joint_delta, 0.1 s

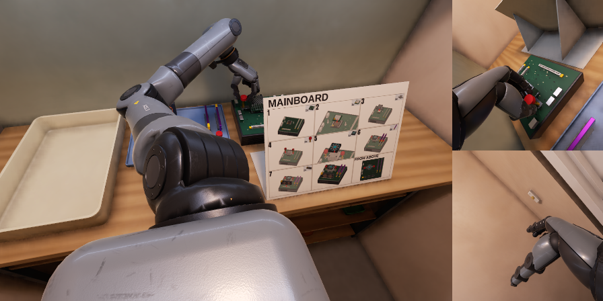R joints -3 30 35 138 -135 53 -93, 513 -295 405, 79 61 -4, 61 -79 8, 96, tips 17 -13 122, 29 106 123, 6 107 125, -18 107 121. L joints -37 62 54 81 99 -83 -60, 259 714 121, -1 1 -100, -93 35 1, 23, tips 17 -25 124, 25 -65 125, 6 -65 124, -13 -41 58. Torso joints 646. Head 79 49. Camera 65 77 578, 13 64 -76, 98 -19 0

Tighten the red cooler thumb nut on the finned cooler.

R500500500498501499499500 L432432517641384636781509t500504500i501495500m500495500r500501506 E499500
